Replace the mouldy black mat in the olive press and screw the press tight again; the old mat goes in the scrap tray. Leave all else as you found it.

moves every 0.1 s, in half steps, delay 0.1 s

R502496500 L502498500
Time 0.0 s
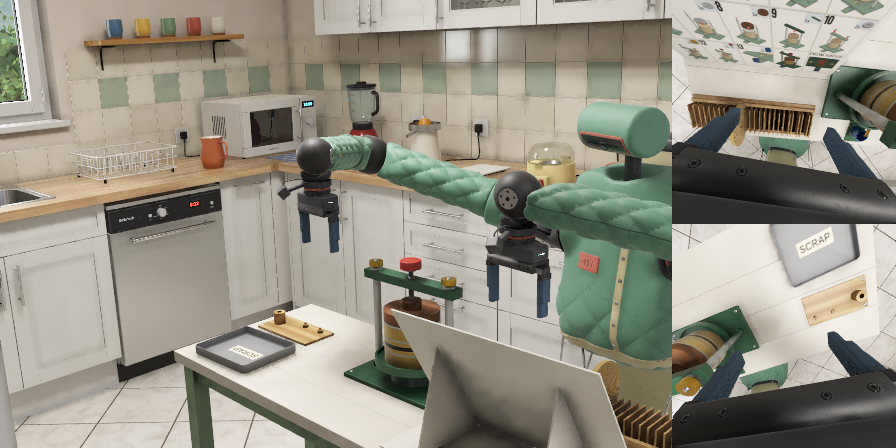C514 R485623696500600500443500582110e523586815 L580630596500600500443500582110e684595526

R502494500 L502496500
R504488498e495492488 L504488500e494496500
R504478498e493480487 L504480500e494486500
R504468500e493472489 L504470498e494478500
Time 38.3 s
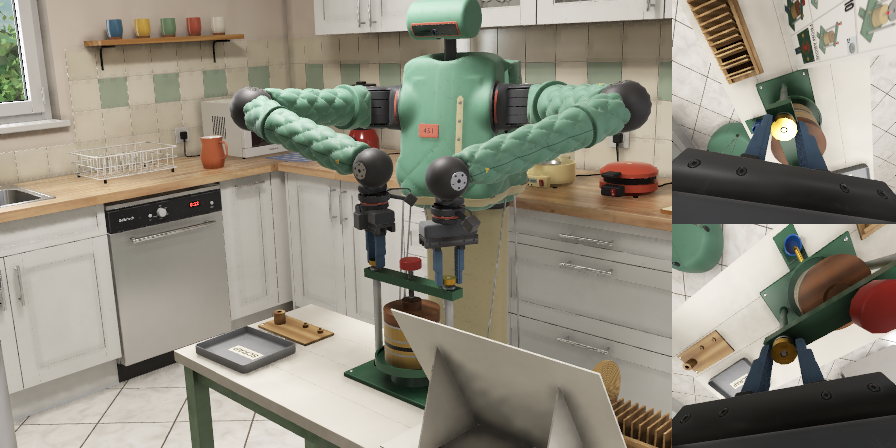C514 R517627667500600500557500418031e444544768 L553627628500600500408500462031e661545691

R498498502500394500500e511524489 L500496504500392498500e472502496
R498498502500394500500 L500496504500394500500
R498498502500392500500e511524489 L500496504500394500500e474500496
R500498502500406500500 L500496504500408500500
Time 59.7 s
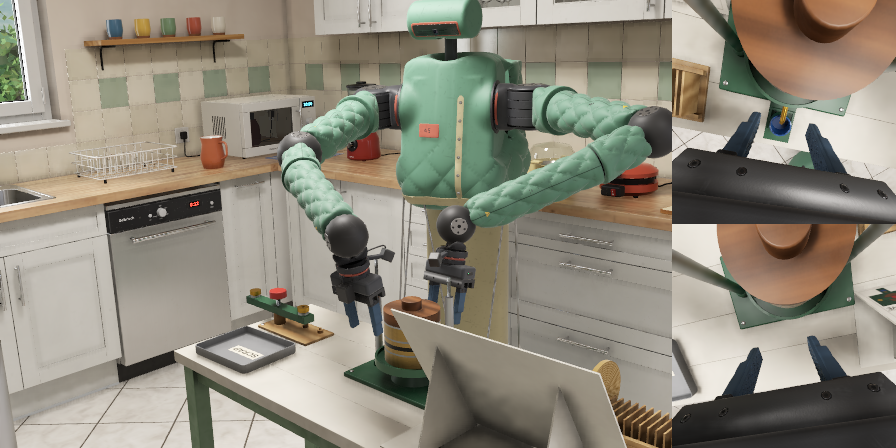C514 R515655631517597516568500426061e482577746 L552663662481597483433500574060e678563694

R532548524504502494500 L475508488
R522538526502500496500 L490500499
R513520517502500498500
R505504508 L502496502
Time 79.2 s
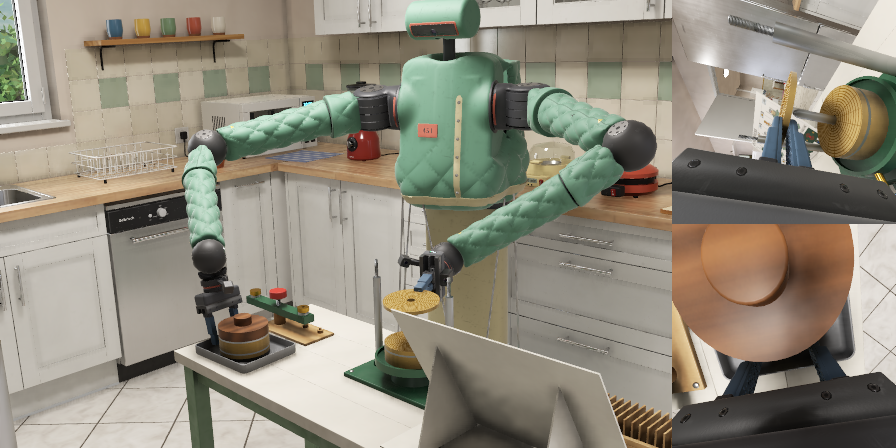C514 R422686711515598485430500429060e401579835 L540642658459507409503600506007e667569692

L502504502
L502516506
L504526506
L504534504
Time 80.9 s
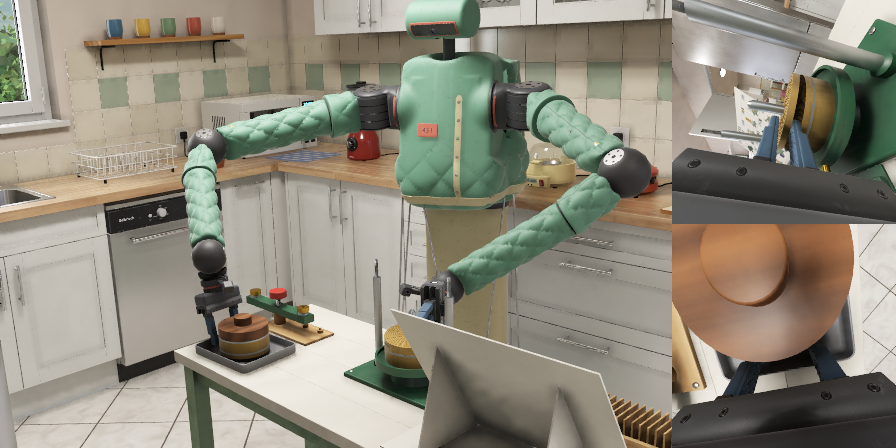C514 R422686711515598485430500429060e401578834 L540661659459507409503600507015e665585694

L520496552502500498508e506508502
L503492572517502491500e496492498
L472490578533504484517e477474490
L435502567548508475500e445460484
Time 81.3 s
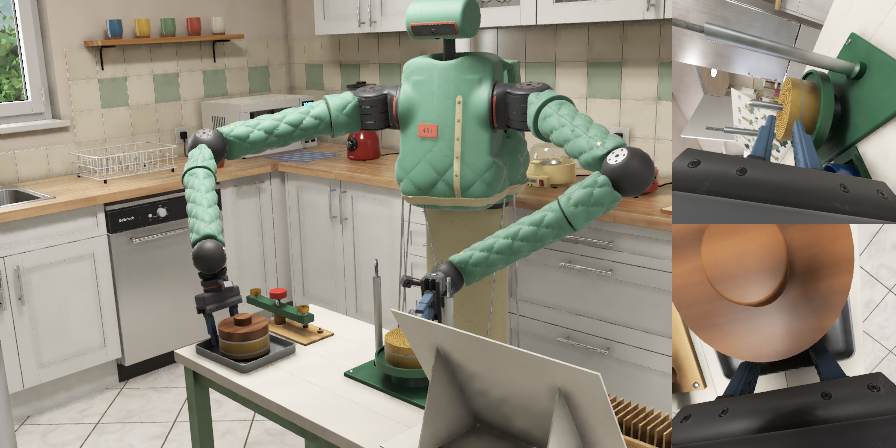C514 R423686711515598485430500429060e401578834 L540660670459517411507599515032e667584694

L406516551558510470509e417456482
L387514538560512468500e405462485
L377508533558512468508e408508495
L372500525557514466500e415556506
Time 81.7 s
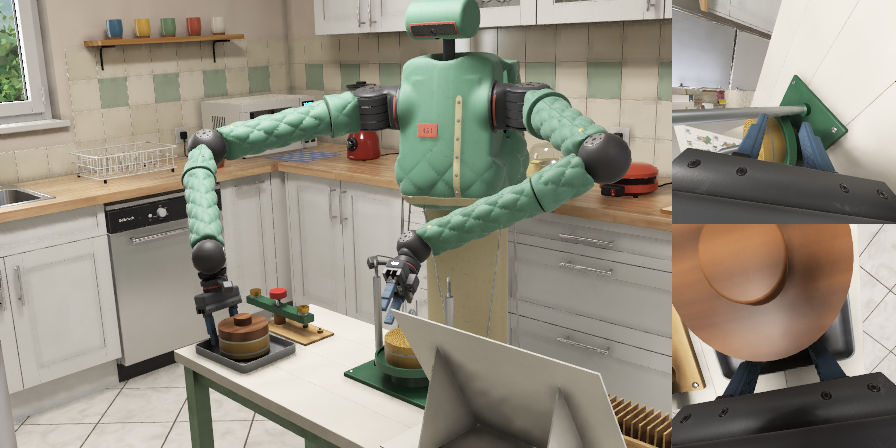C514 R422687711515598485430500429060e401578834 L518663681461560430531580552050e652575690

L368496518557516466505e399580515
L367490512553516466500e362550518
L367486510547516467503
L367480504540516471500e325508533
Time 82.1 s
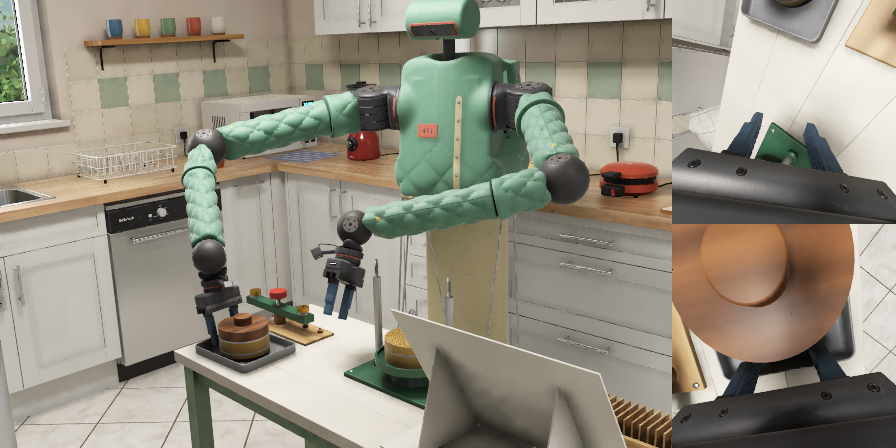C514 R422686711515598485430500429060e401578834 L484662684478593470557537574058e620585693

L384484500534514472500e340530548
L394490496530514476500e333530560
L404500495524512478500
L420510494517510483500
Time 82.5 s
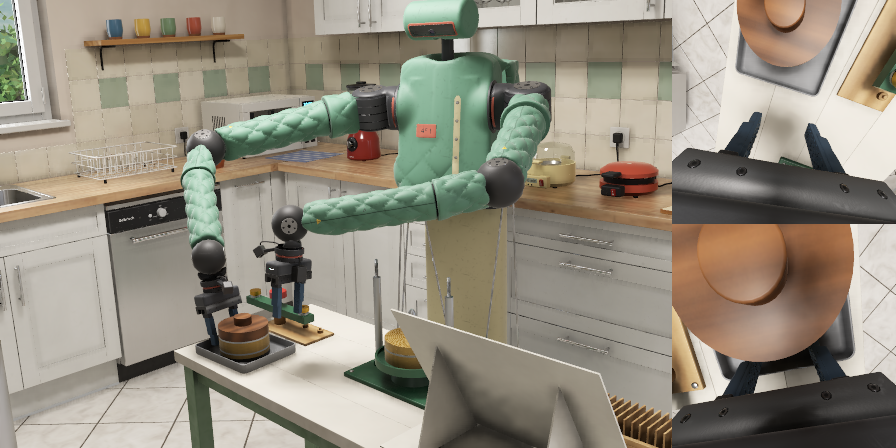C514 R422686711515598485430500429060e401578834 L458661682495600495569507573058e586588704

L452524498509506491503
L480528499502502496500
hold
L504502498498500500500
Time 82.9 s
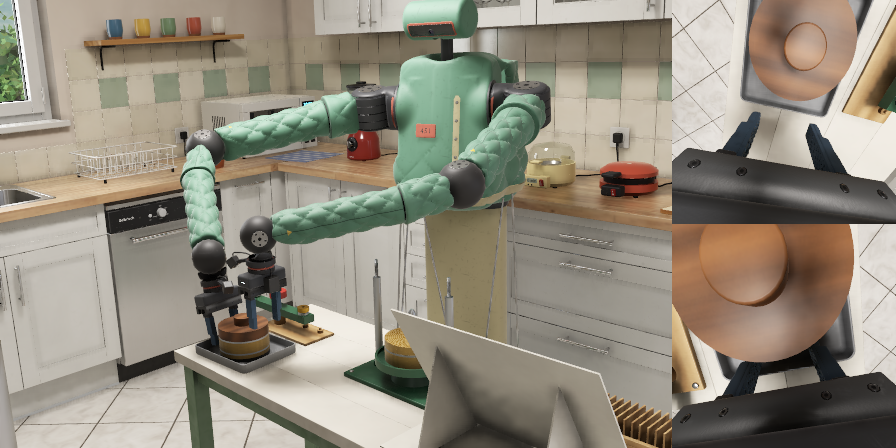C514 R422686711515598485430500429060e401577834 L451666682500600501571500571061e574590711

hold
hold
hold
hold
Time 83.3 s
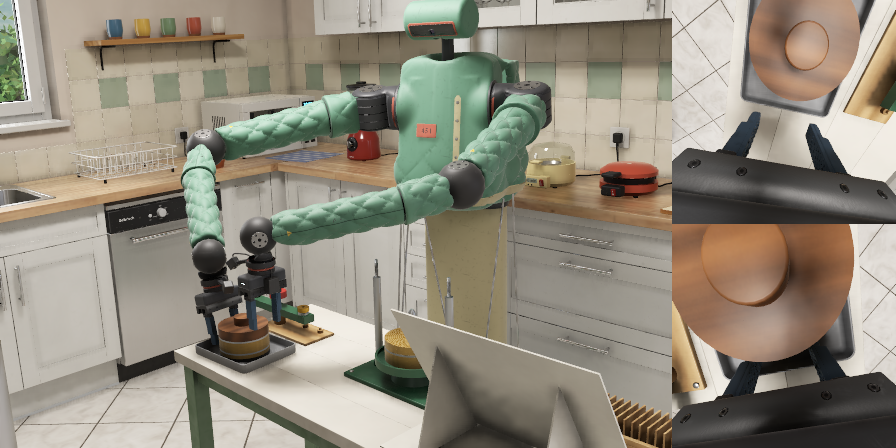C514 R422686711515598485430500429060e401578834 L451666682500600500571500571061e574590711

hold
hold
hold
hold
L506496500
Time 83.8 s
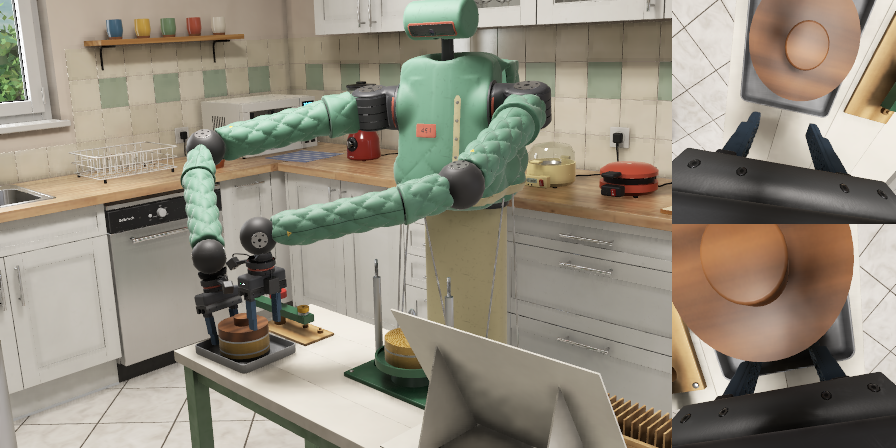C514 R422686711515598485430500429060e401578834 L451666682500600500571500571061e574590711

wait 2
L502496502
hold
L502504504502500502500
R502500500 L497526508509500509500
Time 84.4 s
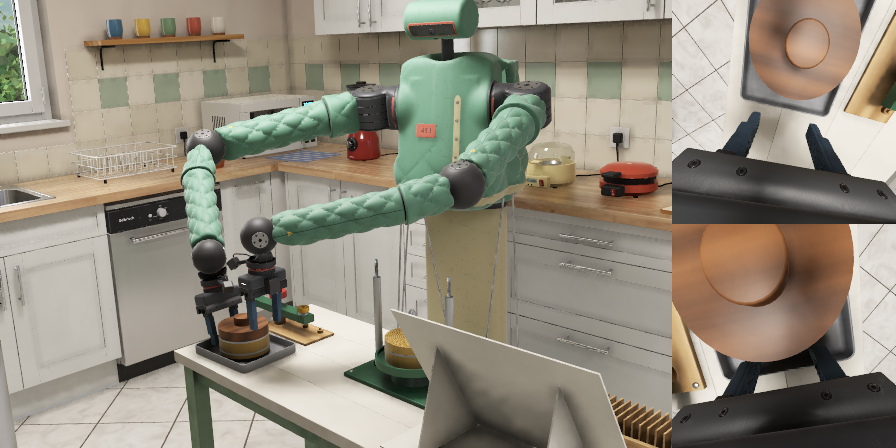C514 R422686711515598485430500429060e401578834 L451666682500600500571500571061e574591711

R502502500500502500500 L493550512517500515500
L491572513519500519500e486560531
L491576515517500519500e479558535
L495562512
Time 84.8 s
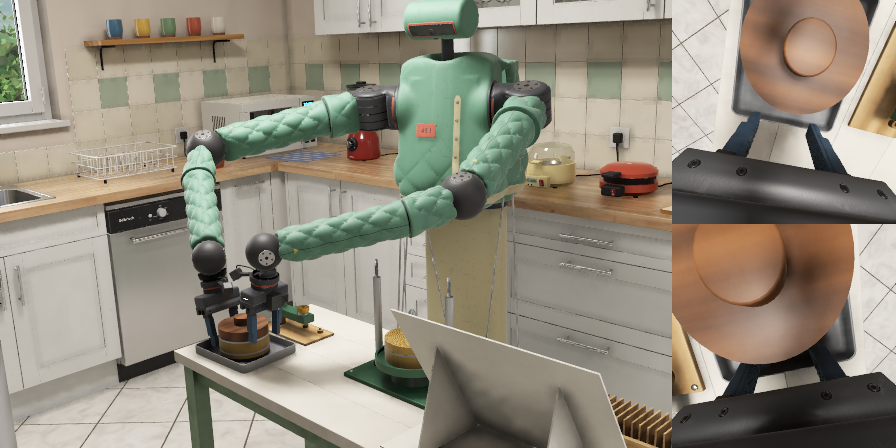C514 R422687711515598485429500430060e401578834 L449677684491599510571499570061e576599713

R504496500 L495538510502500504500
R510496497 L493514512
R515496489 L491500513
R519496483 L489496517500500500500
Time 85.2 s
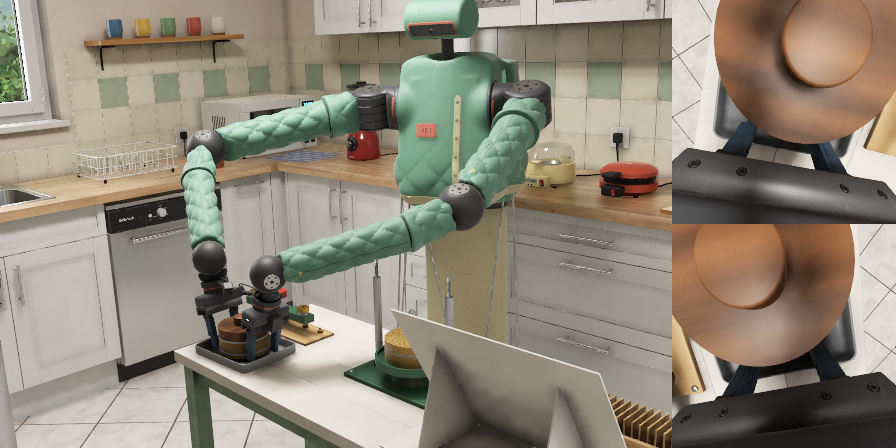C514 R423687711515598485429500430060e401578834 L447687686485598514571500570061e574605717

R519496483 L487496519
R519496485
R517490487 L489490517502500502497
R517472487 L489472515
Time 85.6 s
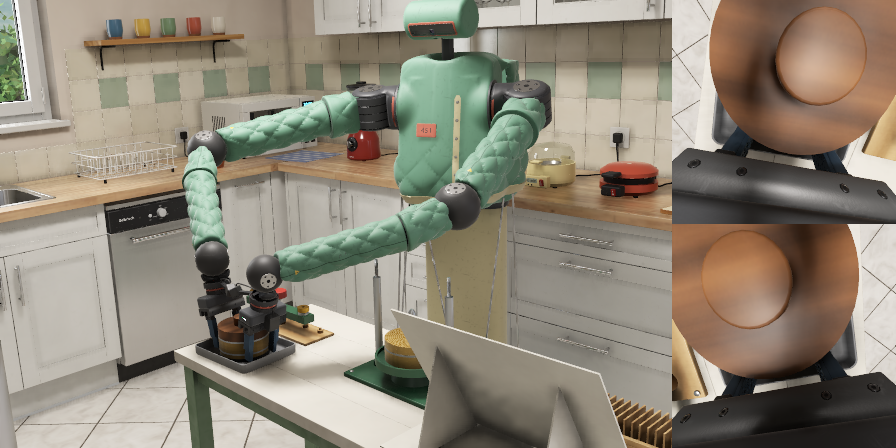C514 R424687709514598486429500429062e402578831 L446687687487598514571500570062e572605718

R517454487 L489454517
R517438489 L491438517
R519436491e501486490 L491436519
R517446491 L489446519504498504508e473482510
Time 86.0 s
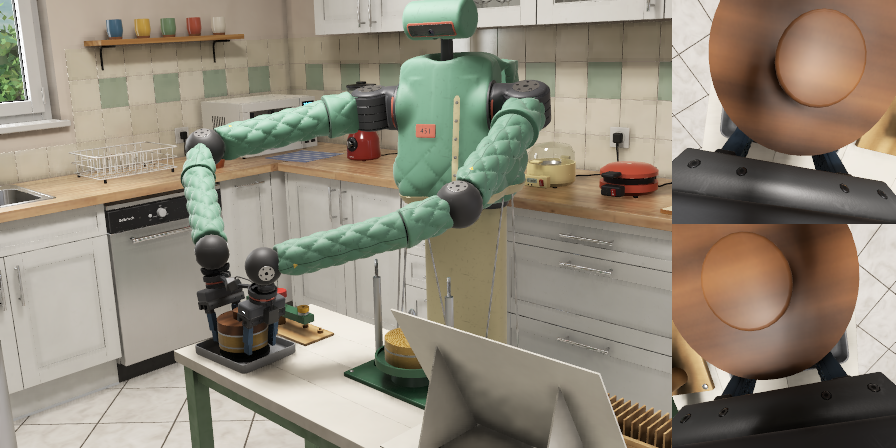C514 R424680709513598487429500430062e401574833 L446679687488598513571500570062e575601715

R517460489 L489460517
R515476487
hold
hold
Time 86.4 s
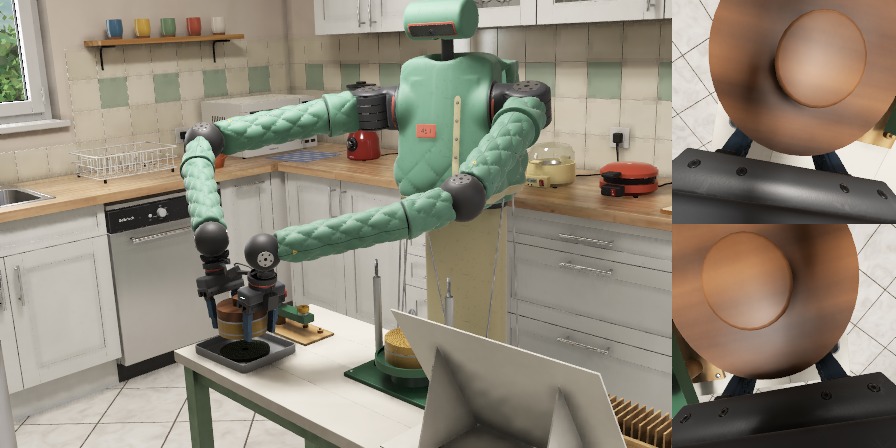C514 R424675709513598487429500430062e401572834 L446674687488598513571500570062e575599714

hold
hold
hold
hold
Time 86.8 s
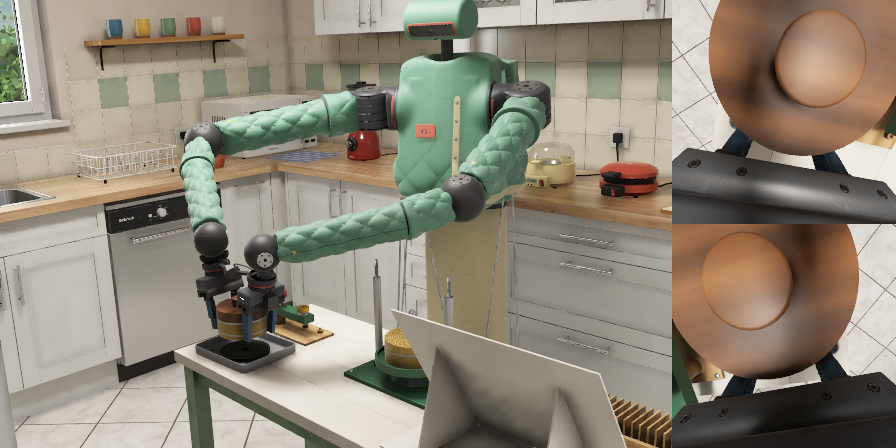C514 R424675709513598487429500430062e400572834 L446675687488598513571500570062e575599713

hold
R515464491 L489464519
R517436493 L488434521
R519412489 L491410517
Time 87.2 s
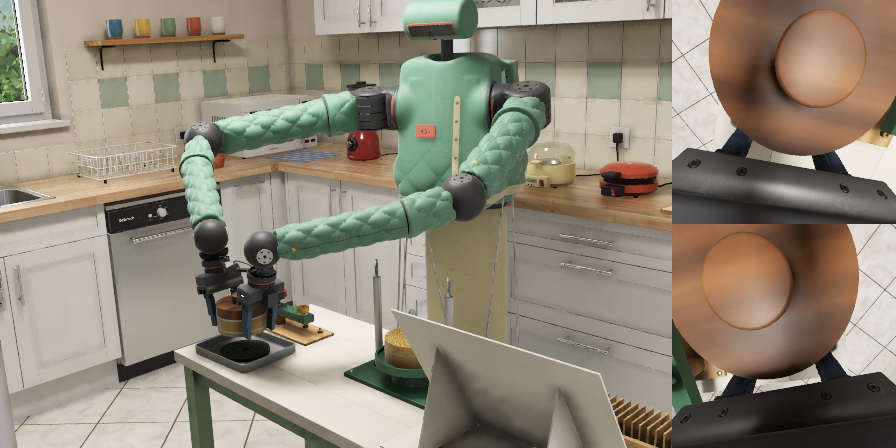C514 R424669709513598487429500430062e400570836 L446669687488598513571500570062e576597712

R525398484496496498500e501474486 L499398514504496504500e488466497
R538388473496492496500e506468470 L514386505504490506500e507456482
R553382460496488496500e511472457 L531382494504486504500
R566388449496482496500e516478441 L545388487504482504500
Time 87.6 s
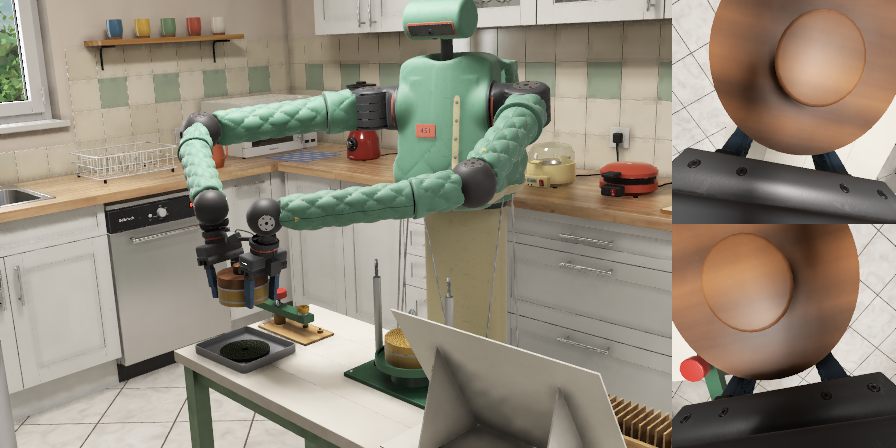C514 R429648706514598488433500426062e400562834 L451648685487598512567500574062e584586705

R574394441496478496500 L555394482506478506500
R579402440496476496500 L559402482506476506500
R583402438494474496500 L562400480504474504500
R591412434494468494500e537478410 L572410481504468504500e562476476
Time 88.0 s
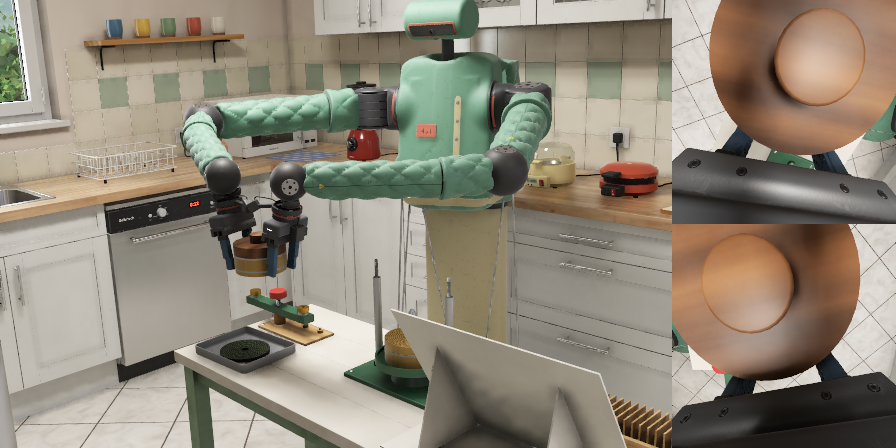C514 R441628694515598490447500415062e403556823 L467628678485598509553500585062e601578697

R601428433496464494500e544482399 L580426482504464506500e570484477
R610442428496458496500e554494390 L588442480502458506500e580490480
R618460424496454496500e563506384 L594458479502454506500e583500484
R624472423498450494500e571512379 L594472479502452506500e587506488
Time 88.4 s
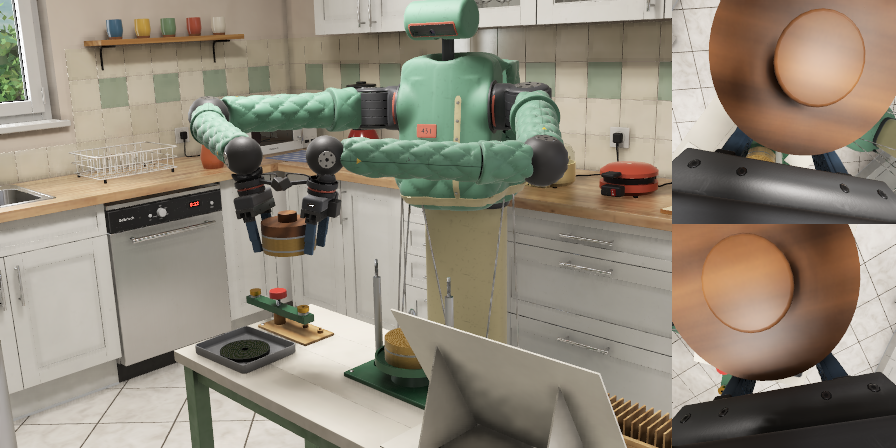C514 R459617680517598495474500404062e413551804 L489617672483598504526501597062e624574691

R624482427498450494500e577516381 L590482480502452506500e583512494
R628488429498448494500e583520382 L590484480502450506500e581510496
R629488431498448494500e593522382 L588484478499450508500e580512500
R633488432498448494500e605524383 L586484476499450508500e580512504
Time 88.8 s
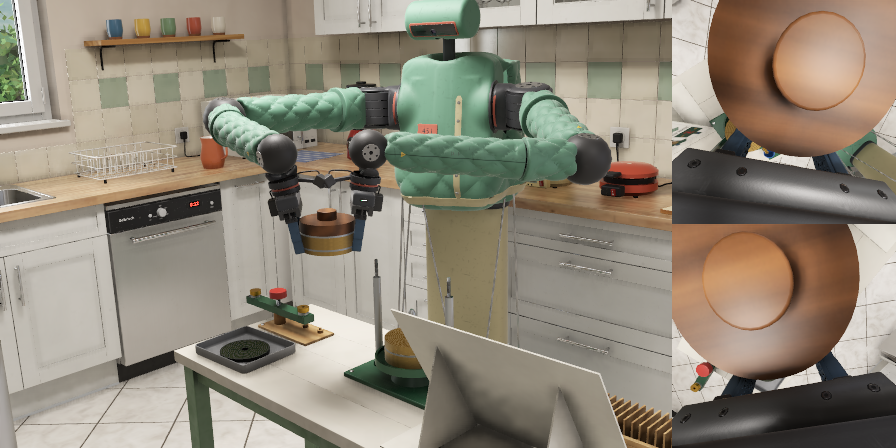C514 R478616666518598502505501400062e423551788 L509616667483598499494500600062e641574690

R635490434500448494500e613524386 L586484474499450508500e574508505
R637490436501448492500e622524389 L584484472498450506500e568504507
R635492440500450494500e628524397 L580486470498450506500e562504509
R635500442500450494500e640530398 L577494468496450506500
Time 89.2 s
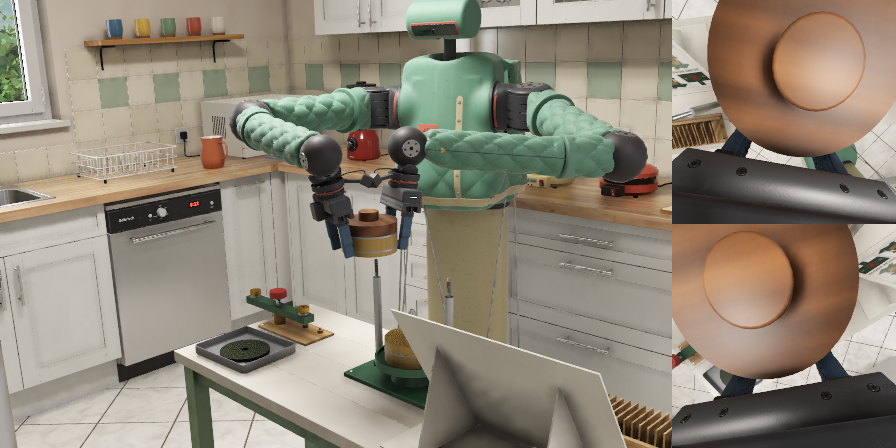C514 R506615648516598509545500411063e450552763 L533615662484598492454500589062e665573692

R628512449502452494500e643534410 L571506467496454506500
R594550471502466494500e617550432 L546544475496466506500e518518505
R559586490502480494500e581570458 L519578481494482506500e509550509
R530594504e556574472 L497584488494490506500
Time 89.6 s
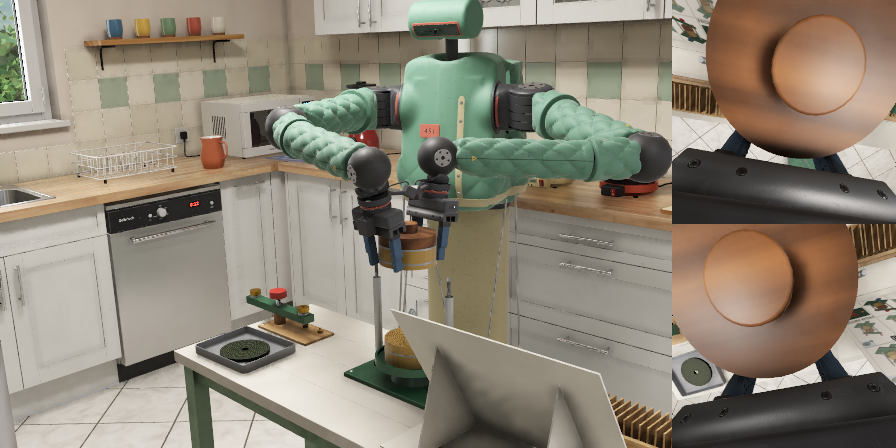C514 R523626638513598512566500425063e469559751 L546627658487598488434500575063e676578695

R519584513e543564481 L489574491
R517562515 L488552493
R519536515 L490528493
R521514516 L493506491
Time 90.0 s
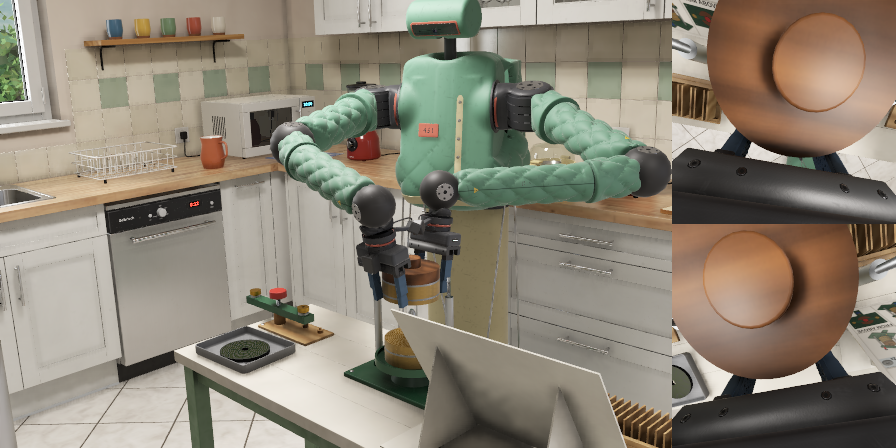C514 R523640637514598512566500425063e471566750 L546641658487598488433500574063e676584696

hold
R517496513 L489488491
hold
R515498513 L487490491
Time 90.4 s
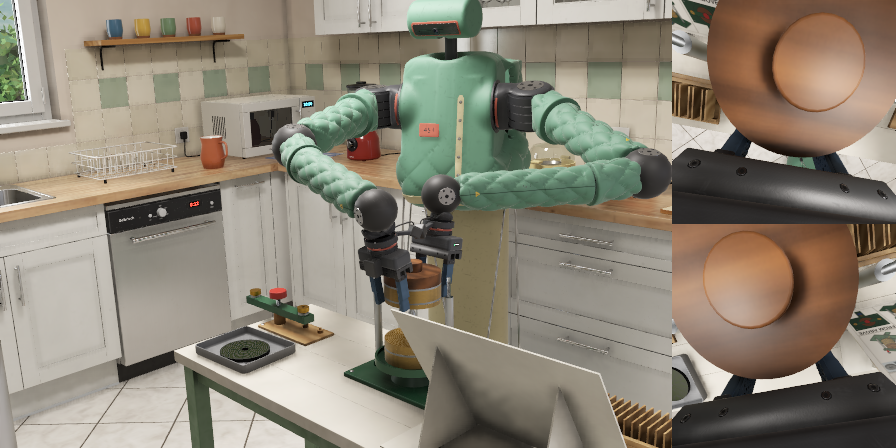C514 R524642637513598512566500425063e471567750 L547642658487598488433500574063e677585697

R513506513 L487496491
R513518513 L485506491
R513524513 L485512491
R515522513 L487514489
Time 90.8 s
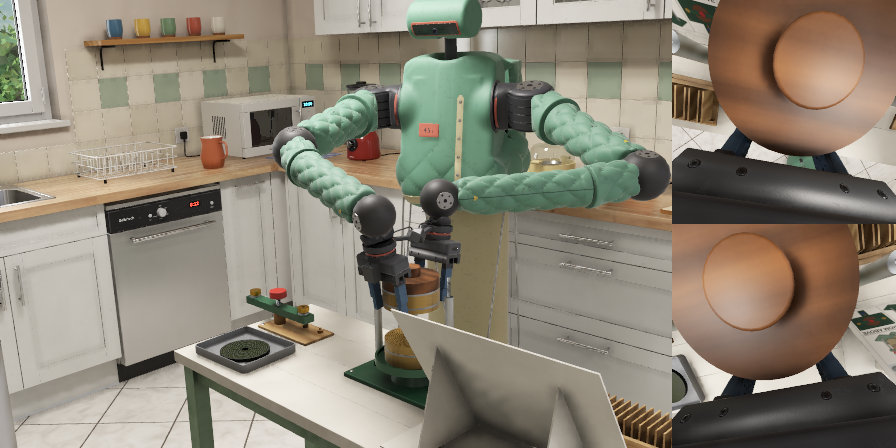C514 R523646637514598512566500425063e472570750 L546646658487598488433500574063e676587697

R517524513 L489516491
R517528513e541532483 L491520491
R515536513e541534485 L489528491
R515542513 L489536491
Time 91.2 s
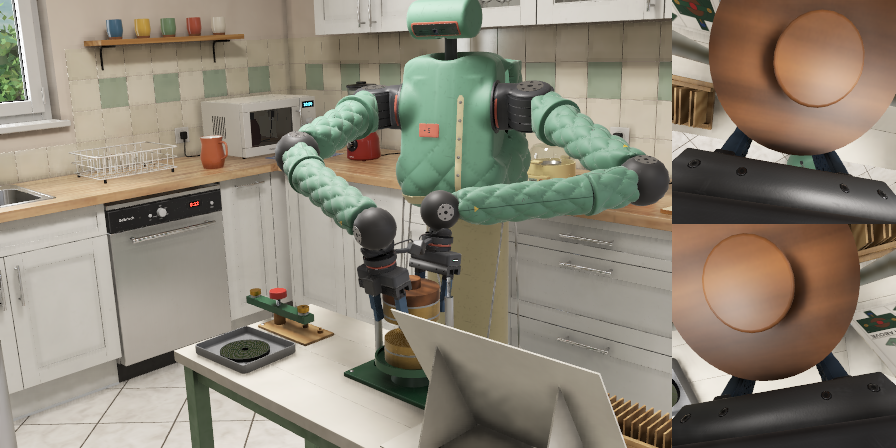C514 R523654637514598512566500425063e473573750 L546653658487598488433500574063e676591697

R515542513 L489536491
R515536513 L489530491e480518501
R515526515 L489520491
R515514515 L489508491
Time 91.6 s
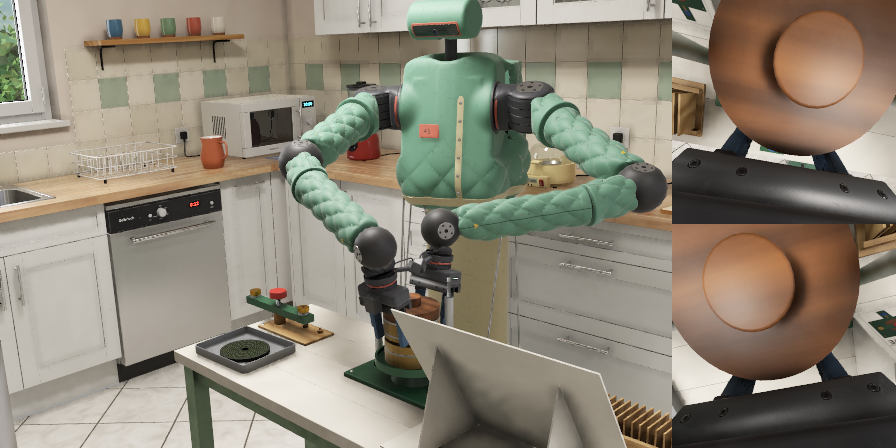C514 R523663637514598512566500425063e475578749 L546662657487598488433500574063e675594698

R515504513
R515498513
hold
hold
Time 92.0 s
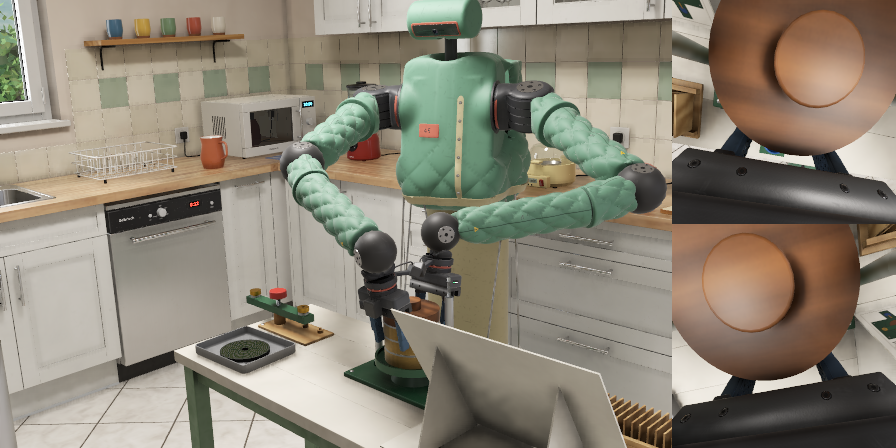C514 R523663637514598512566500425063e476579749 L546663658486598488433500574063e675594698

R507498509504498496510 L494490498496498504510
R500498502504498496503 L502490504496498504503
R492496497 L507490509
R482490493 L517488515498500502490
R475472484498500502500 L525472520504500494500
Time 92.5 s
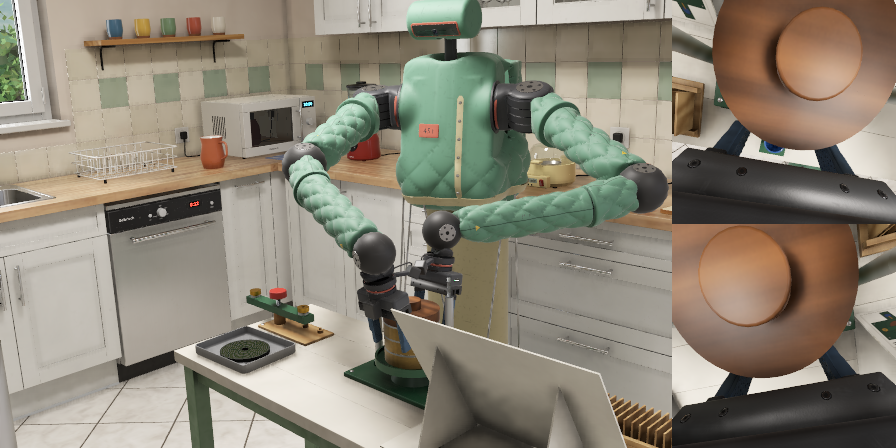C514 R522663636515598513567500426066e478580749 L547662659485598486433500574064e678594699

R463452481496500506500 L532454522511498489497
R436434497491498507500e490466497 L541438519513490485500
R406426519489500511500e444450520 L549430514515478483500
R392440554489500511500e409450541 L546428501513462487500
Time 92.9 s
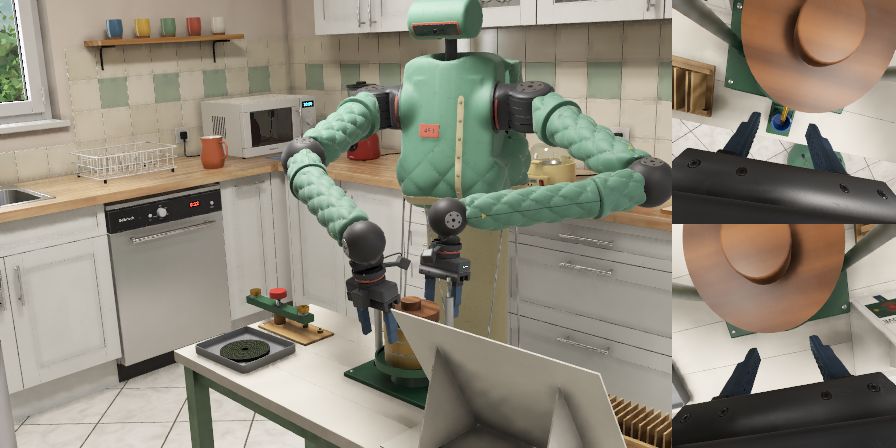C514 R514655633511599510567500426066e474574749 L554654662492599493430500572060e680590699

R396462585491500507500e391464562 L543436489511450493496
R396474603493500508500e388476574 L540448477506442496500
R404478607495500508500e398480581 L534458470502440498500
R415486614496500506500e406484583 L530464470502440498500
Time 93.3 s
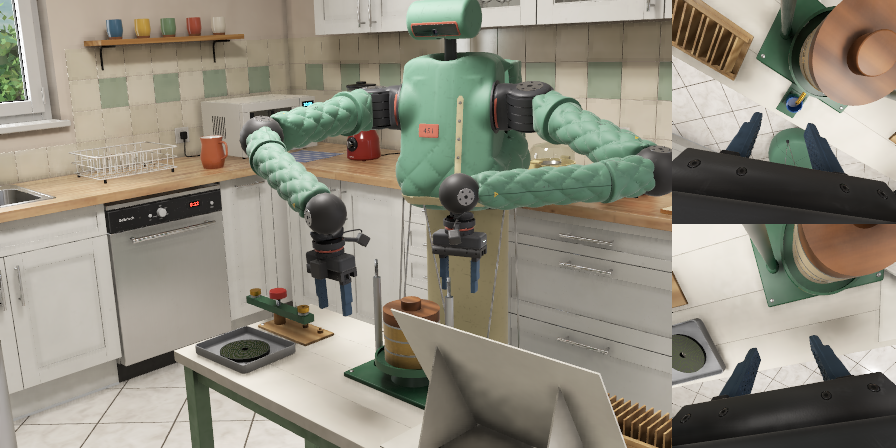C514 R491645649504600503567499426066e446562765 L564641659500600499410500543056e685584699

R423492623498500504500e409490592 L532464468500440500496
R432498633498500502500e415498598 L530462468500438500500e502488498
R446504636e423502599 L528462470500440500500
R454510641e431506599 L528460470498440500500
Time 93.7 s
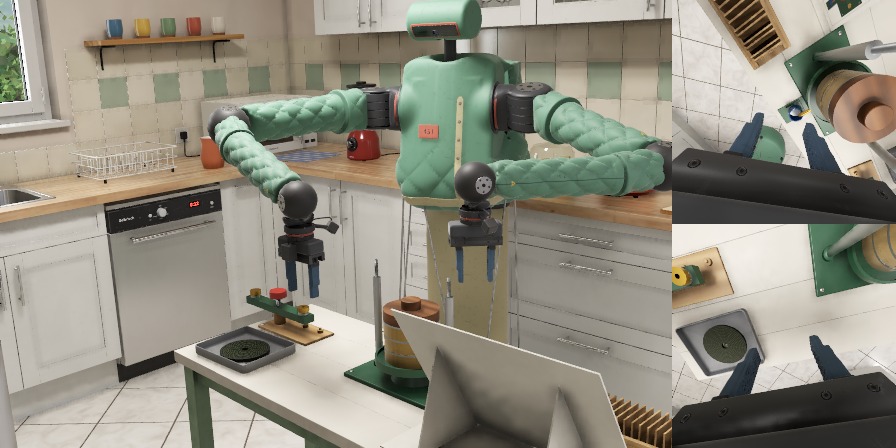C514 R474644675500600499567499426066e423557789 L571634652500600500400500497052e689581700

R460516641502500500500e441510600 L530466470500440500497e494500498
R461516644e444510604 L530464468500438500500e492506497
R464516642e452510607 L530464468500440500500e492496495
R464514642e456512613 L530464468500440500500
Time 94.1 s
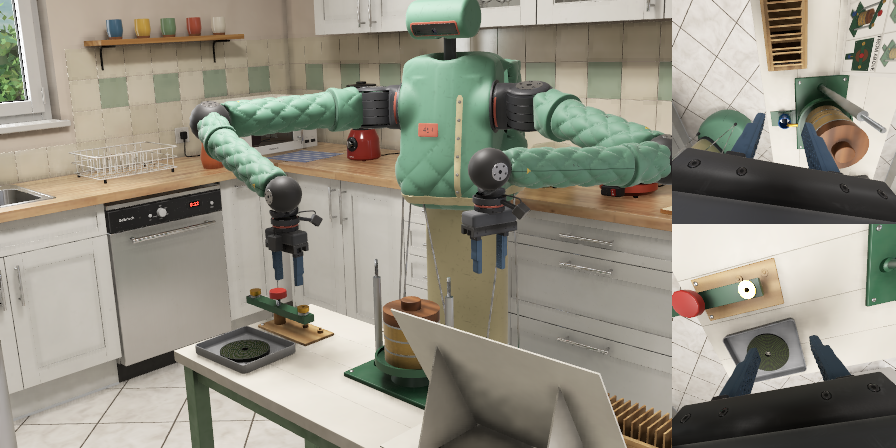C514 R463647709500600499567499426066e404556821 L578625644500600500415500447049e693578701

R463516644e462512613 L530462468498440500497
R466528632e470512604 L528462468498440500500
R472542612 L528464470500440500500
R483552573 L528470470500446500500
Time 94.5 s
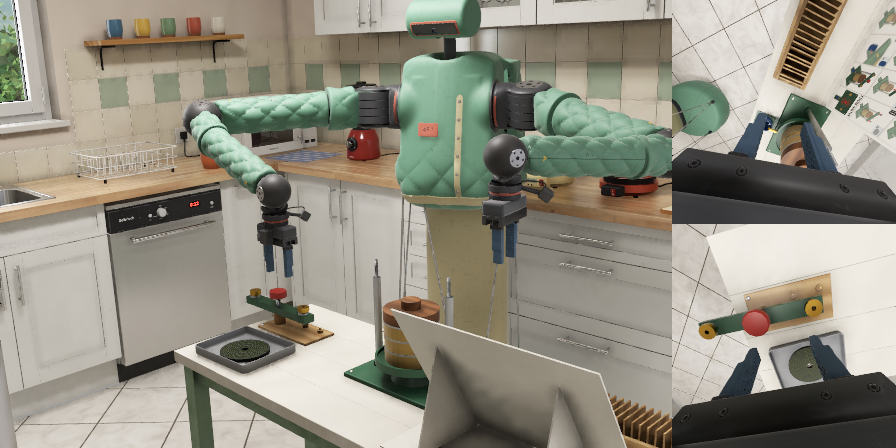C514 R456651735500600499567499426066e398557842 L584618638500600500442499418046e694576701

R494548526 L524474476500458500500
R500532504 L515488485500474500500
R502510500 L506496494
hold
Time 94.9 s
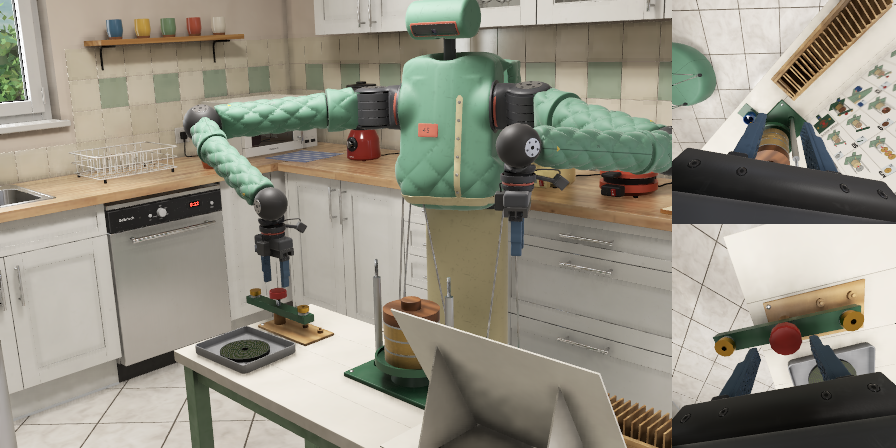C514 R453661745500600500567500426066e396561849 L589613632500600500472500404046e695575701

hold
hold
hold
L500498502
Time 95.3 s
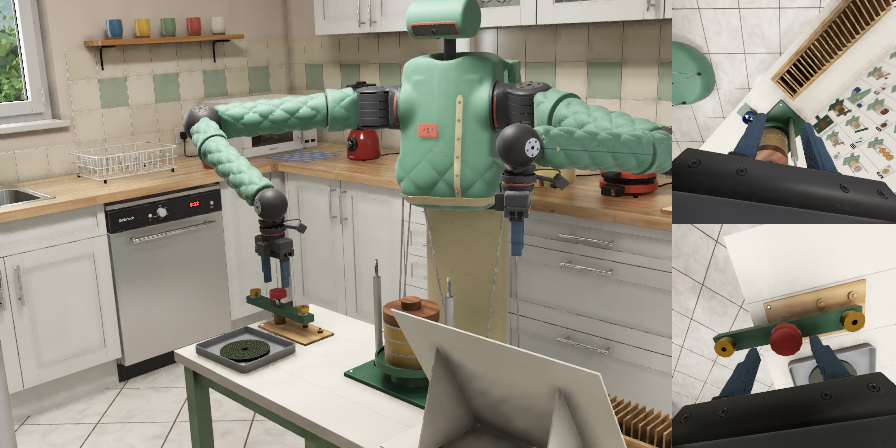C514 R453661745500600500567500426066e396561849 L589613633500600500472500404046e695575701

L500500502
hold
hold
L502496504
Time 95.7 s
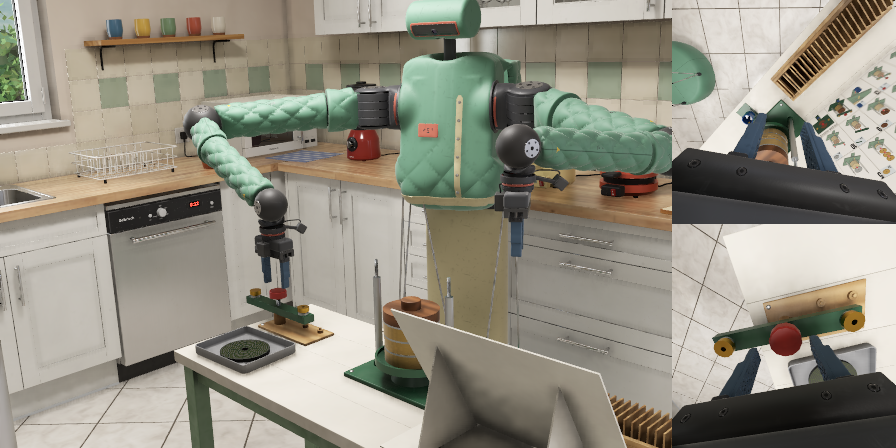C514 R453662745500600500567500426066e396562849 L589613632500600500472500404046e695575701

hold
R502508500500500500497
R504530498500500500497
R506544498
